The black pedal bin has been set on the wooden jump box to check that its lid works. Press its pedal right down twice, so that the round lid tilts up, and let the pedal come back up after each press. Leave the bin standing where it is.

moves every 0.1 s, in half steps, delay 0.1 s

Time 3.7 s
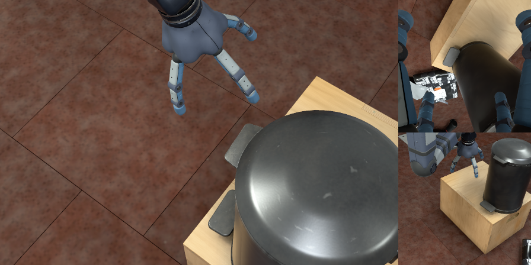C562 R504683374530596500567479429150t500414647i586500647m500586647r414500647e429642401

hold
R495504506498504498500t500504500i496500500m500496500r504500500
R488510517496512496500t500505500i495500500m500495500r505500500
R479518526497520492500
R474524531497528488500t500504500i496500500m500496500r504500500
R475528529500532486500t500503500i496500500m500496500r504500500
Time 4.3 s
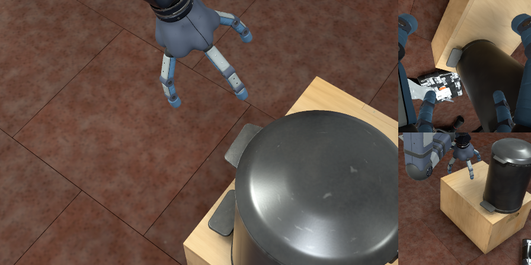C562 R501686378533594495558475422145t500419647i580500647m500580647r420500647e422642402

R475526521502534484500t500503500i496500500m500496500r504500500e428486498
R478522514504534482500t500503500i496500500m500496500r504500500e431484504
R481522512508532483500t500503500i496500500m500496500r504500500e441482503
R485520510510532483500t500503500i496500500m500496500r504500500
R488520503510532483500t500503500i496500500m500496500r504500500
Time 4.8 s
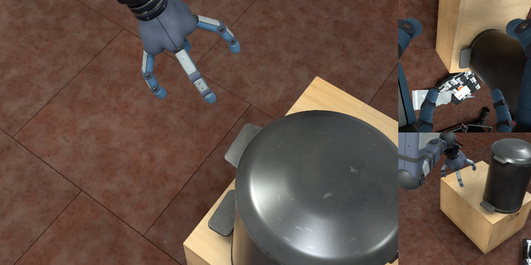C562 R495693382543589485527472408133t500425647i574500647m500574647r426500647e404638403

R488518497510530483500t500503500i496500500m500496500r504500500
R489518495512530483500t500503500i496500500m500496500r504500500
R491518491512532483500t500503500i496500500m500496500r504500500
R491518489512532485500t500503500i496500500m500496500r504500500
R491516487512530485500t500503500i496500500m500496500r504500500
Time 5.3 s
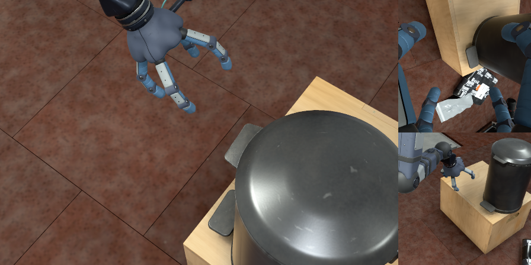C562 R493698381551584480494480402122t500430647i568500647m500568647r432500647e396635404

R494514485514530483500t500503500i496500500m500496500r504500500
R494514483514532483500t500504500i496500500m500496500r504500500
R494516483514532485500t500504500i496500500m500496500r504500500
R496514479514530485500t500504500i496500500m500496500r504500500
R496512479514530483500t500503500i496500500m500496500r504500500
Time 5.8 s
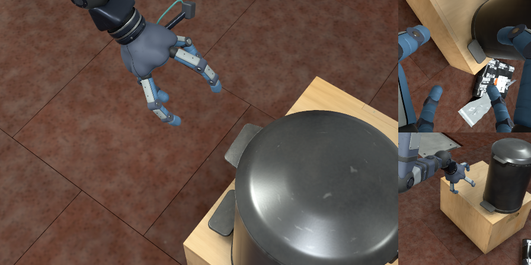C562 R491702376556579475464496407111t500435647i562500647m500562647r438500647e394634407

R496514481512530483500t500503500i496500500m500496500r504500500
R497514477512530483500t500504500i496500500m500496500r504500500
R499512474514530483500t500504500i496500500m500495500r504500500
R498512478514530483500t500504500i495500500m500495500r505500500
R499512476514530483500t500503500i495500500m500495500r505500500
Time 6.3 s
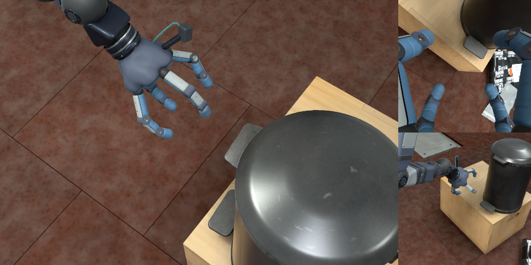C562 R491705370560573468440515421100t500441647i557500647m500556647r443500647e395634413

R497512473514530483500t500503500i495500500m500495500r505500500
R499512474514530483500t500504500i495500500m500495500r505500500
R499512472512528483500t500504500i495500500m500495500r505500500
R499512470512528481500t500504500i495500500m500495500r505500500
R501512470512528481500t500505500i495500500m500495500r505500500
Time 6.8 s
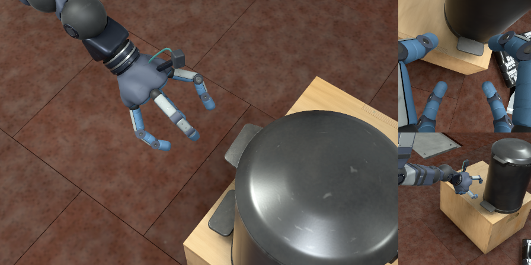C562 R490708362561568460425534443087t500446647i549500647m500549647r451500647e399635416

R499512470514528481500t500505500i495500500m500495500r505500500
R500512468514528479500t500505500i495500500m500495500r505500500
R501510472512526481500t500505500i495500500m500495500r506500500
R500508478508520487500t500505500i494500500m500494500r506500500
R500504486505510493500t500505500i494500500m500494500r506500500
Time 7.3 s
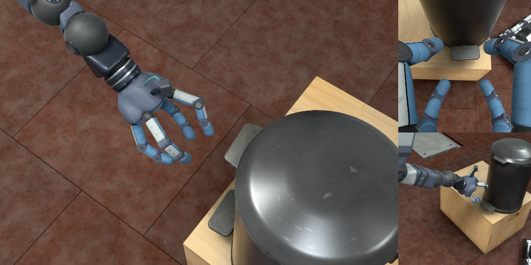C562 R491711354562562452422554468072t500454647i542500647m500542647r458500647e406637419

Rt500506500i494500500m500494500r506500500
R500500500t500506500i494500500m500494500r506500500
Rt500506500i494500500m500494500r506500500
Rt500506500i494500500m500494500r506500500
Rt500506500i494500500m500494500r506500500
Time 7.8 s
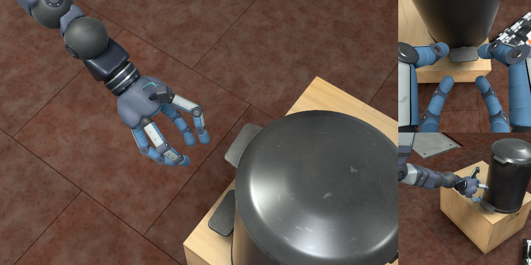C562 R491711353562562452422556471054t500463647i534500647m500533647r467500647e407637419

Rt500506500i494500500m500494500r506500500
R500500500500502500500t500506500i494500500m500494500r506500500
Rt500506500i494500500m500494500r506500500
Rt500506500i494500500m500494500r506500500
Rt500506500i494500500m500494500r506500500
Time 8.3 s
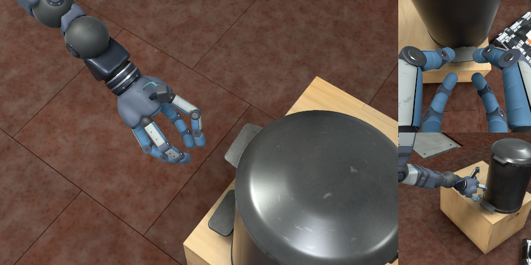C562 R491711353562562451422556472036t500472647i525500647m500525647r475500647e407637418

Rt500506500i494500500m500494500r506500500
R500502500t500506499i494500499m500494499r506500499
R500508500t500506499i494500499m500494499r506500499e502508502
R500520500t500505500i494500500m500494500r506500500e502520502
R500534500t500504500i495500500m500495500r505500500e500534502
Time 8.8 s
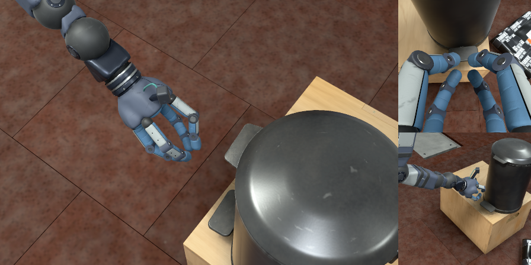C562 R491713353562562451422556472018t500482646i516500647m500516647r484500647e407637418

R500544500t500504500i495500500m500495500r505500500e502542500
R500554500t500505500i496500500e504544496
R500550500e504542498
R500542500t500502499i496500498m500496498r504500498e500542500
R500538500t500506497i489500495m500489495r511500495e498542502
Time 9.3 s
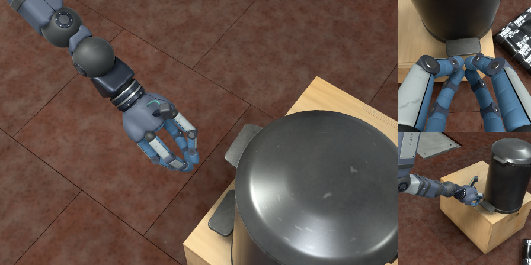C562 R491725353562561451422556472007t500488647i511500647m500511647r489500647e408648417

R500542500t500510495i484500491m500484491r516500491e500542502
R500542500t500500501i501500500m500501500r499500500e500542502
R500540500t500501500i497501499m500497499r503501499e500542502
R500542502t500500501i502501501m500502501r498501501e500542500
R500542502e500542500
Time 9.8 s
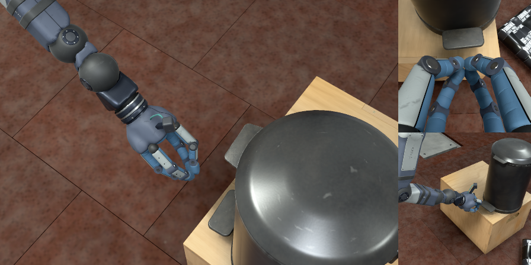C562 R491736353562562451422556472005t500489646i509500646m500510646r491500646e408660418

R500538500e498542502
R500528500m500499500e495538506
R500514500e496522504
hold
hold
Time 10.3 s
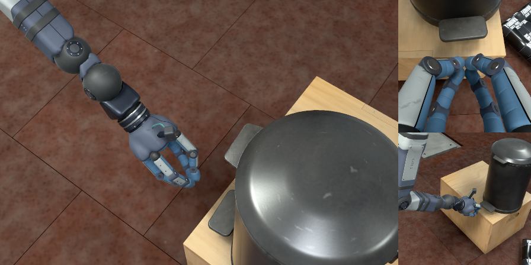C562 R491743353562562451422556472006t500489647i510500647m500511647r490500647e407669418

hold
hold
R529504477498500500500
R558504454498498498500
R573504444498498498500
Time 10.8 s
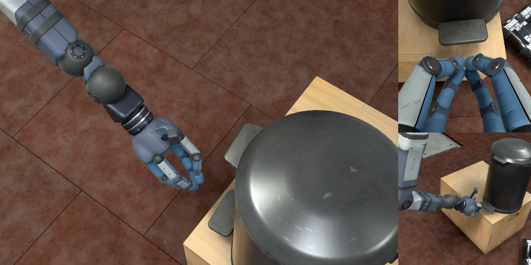C562 R494744350562561451422556471006t500489647i511500647m500511647r489500647e409670416

R566506451498500498500
R546510467
R529512477498500500500
R513516489
R502520498
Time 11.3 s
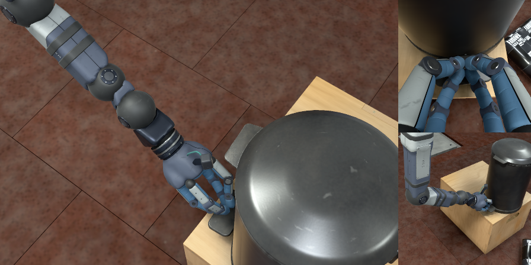C562 R508746340563559450423557470006t500489647i511500647m500511647r489500647e423674406

R498522502
R500522500
R500528500
R500534498
R500536498i498501499m496503501r496504502
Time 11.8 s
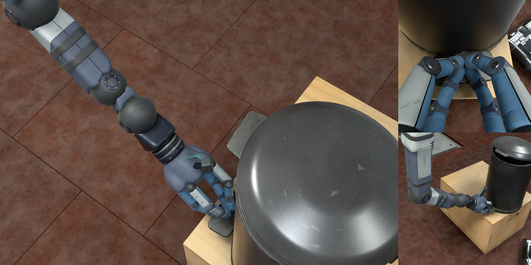C562 R508751340564559450424557470004t500488648i512499648m503508646r493497645e425674404

R502534498m495504501
R502532498t500502499m494504502r494506502
R502528498m494504502r493507502
R500522498m493505503r493508503
R500516500m493505503r493508503
